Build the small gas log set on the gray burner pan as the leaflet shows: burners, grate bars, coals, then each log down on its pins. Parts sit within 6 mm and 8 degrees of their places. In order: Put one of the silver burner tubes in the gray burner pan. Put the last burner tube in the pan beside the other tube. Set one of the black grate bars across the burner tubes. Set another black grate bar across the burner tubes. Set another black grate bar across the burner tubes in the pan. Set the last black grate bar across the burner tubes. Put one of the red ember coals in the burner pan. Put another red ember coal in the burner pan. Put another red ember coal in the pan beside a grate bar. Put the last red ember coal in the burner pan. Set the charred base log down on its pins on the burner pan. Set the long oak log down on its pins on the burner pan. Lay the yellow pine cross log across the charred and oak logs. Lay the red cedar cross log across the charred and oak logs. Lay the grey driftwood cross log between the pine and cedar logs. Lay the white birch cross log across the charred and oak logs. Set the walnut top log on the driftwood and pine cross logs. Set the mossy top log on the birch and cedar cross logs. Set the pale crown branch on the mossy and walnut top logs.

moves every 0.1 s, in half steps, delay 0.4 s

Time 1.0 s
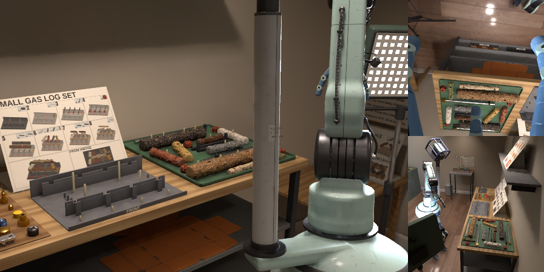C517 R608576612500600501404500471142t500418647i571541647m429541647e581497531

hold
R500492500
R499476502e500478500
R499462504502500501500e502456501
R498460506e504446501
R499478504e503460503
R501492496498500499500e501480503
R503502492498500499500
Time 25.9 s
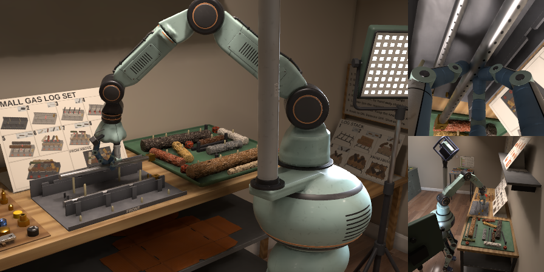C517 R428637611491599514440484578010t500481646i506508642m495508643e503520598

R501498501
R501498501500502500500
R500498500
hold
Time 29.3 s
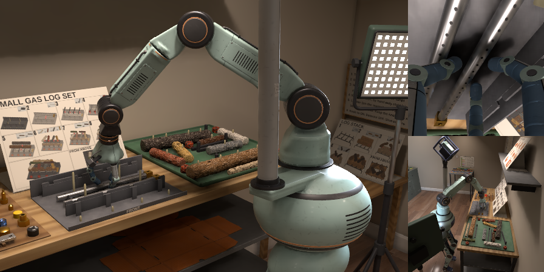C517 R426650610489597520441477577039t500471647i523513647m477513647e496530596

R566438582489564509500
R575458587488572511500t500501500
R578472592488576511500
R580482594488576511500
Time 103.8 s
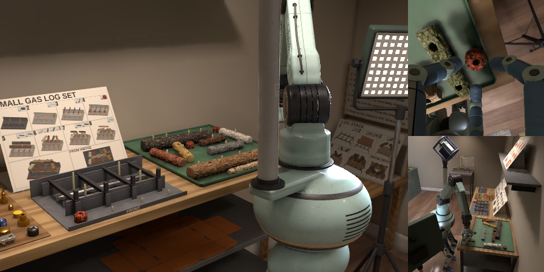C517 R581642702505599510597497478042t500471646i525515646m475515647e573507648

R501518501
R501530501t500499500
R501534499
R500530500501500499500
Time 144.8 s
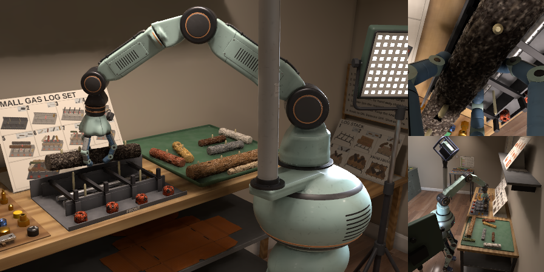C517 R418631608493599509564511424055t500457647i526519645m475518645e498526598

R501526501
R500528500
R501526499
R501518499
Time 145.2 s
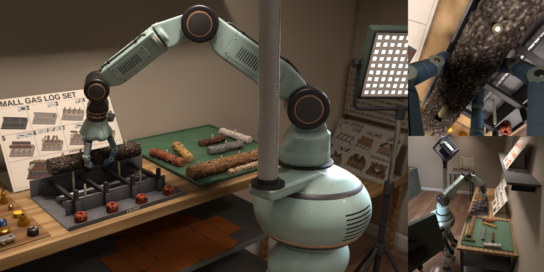C517 R419633608490598519564521426055t500457647i526519645m475518644e499526594

R500508500
Ri498486498m500490499
hold
hold
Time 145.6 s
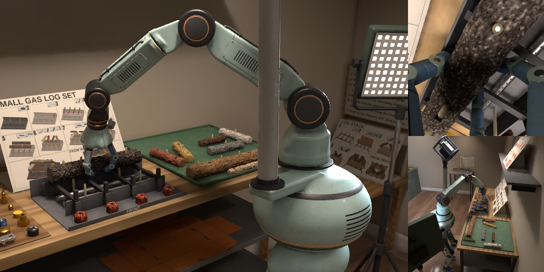C517 R419638608490598519564521426055t500457647i526519645m475518644e497529595

R500502500t500509498i498495499m501496499
R500500500t500501500i500500499m500500499
Rt500498500i502501500m498501500
Rt500496500i504502500m496502500
Rt500490500i514506501m485507501
Rt500489499i519507501m480508501
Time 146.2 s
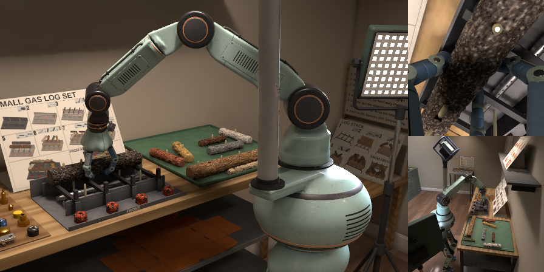C517 R419640608490598520564521426056t500456647i526519645m475518645e496529595

Rt500495500i514505501m485505502
Rt500502500i507501501m486504502
Rm487504502
R499502499i500499500m487505501
R500494500m488505501
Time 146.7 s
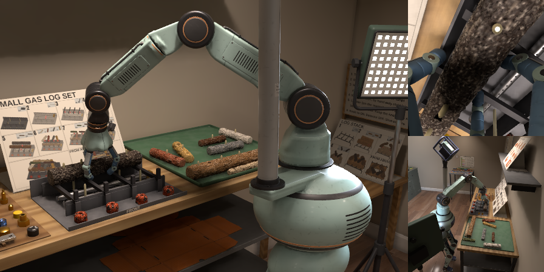C517 R419640608490598520564521426070t500449647i534523646m469521645e496529595

R500480500m490505501
R504460501500504500500m498502500
R512438505499510501500m504499500
R531432517494528503500m506498500
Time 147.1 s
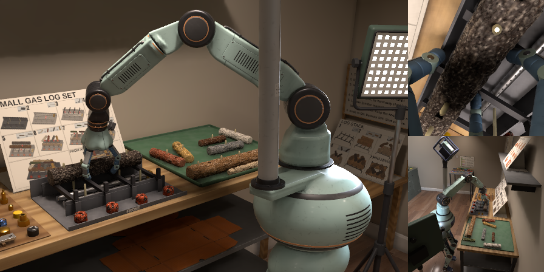C517 R419639608490598519564521426084t500448647i544525647m458523646e497529595

R555444528489552503500m505498500
R574458537485568502500
R581472541485574502500
R584482544486578501500
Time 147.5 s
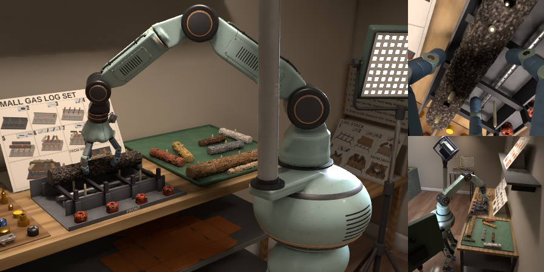C517 R420633609490598519562521425090t500449647i544525646m450528647e500524595

R584490544487578499500
R583496543487578499500
R581498541489578498500
R586500543490580493500
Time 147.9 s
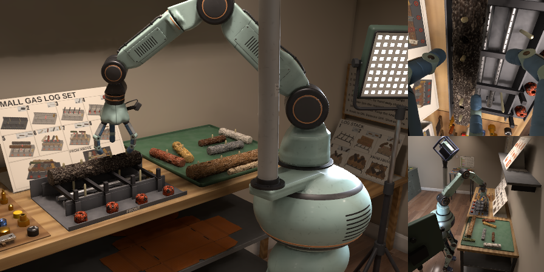C517 R435621616494599513520514403086t500449647i544525646m455526647e511512600

R586504543491578492500
R583508543491578492500
R583510543492578490500
R583510543494578489500
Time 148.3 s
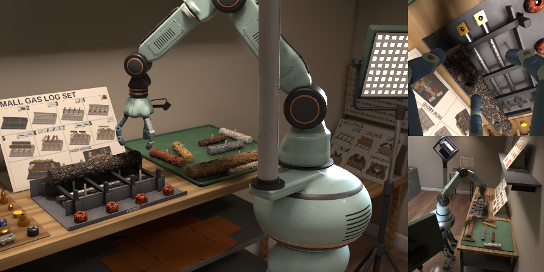C517 R453620625499600505462504408086t500449647i544525646m455526647e521505606

R583512543495578487500
R583514543495578485500
R581518541496576483500
R581520541499574483500
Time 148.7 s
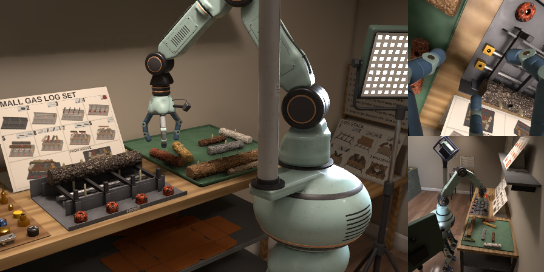C517 R472622634505600497417502445086t500449647i544525646m455526647e529501611

R584524541499576480500
R581526541500574479500
R578530539502572477500
R568534535502564480500
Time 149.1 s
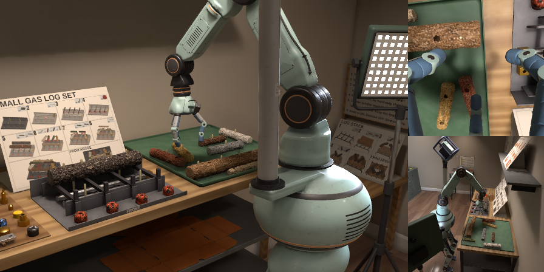C517 R488624642509599489401509493086t500449647i544525646m455526647e534501617

R557536530502552483500
R541534521504536487500
R523530510504518493500
R510520504501508496500
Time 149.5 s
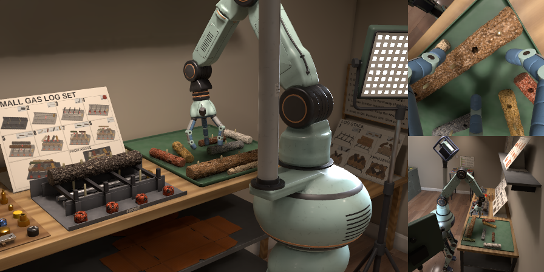C517 R508631652516597480419524553086t500449647i544525646m455526647e537503626

R501508501
R500502500
hold
hold
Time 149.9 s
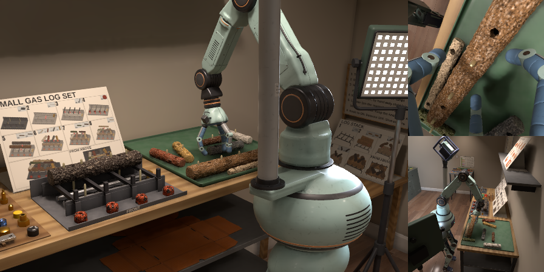C517 R517637656518596476439530574086t500449647i544525646m455526647e537507633

R513512512
R525526526
R522540523501502501500
R512548514501502501500
R504542504
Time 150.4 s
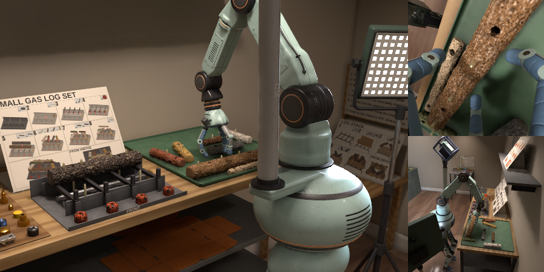C517 R518639657519595476441530575086t500449647i544525646m455526647e537507634

R500532500
R500518500
hold
hold
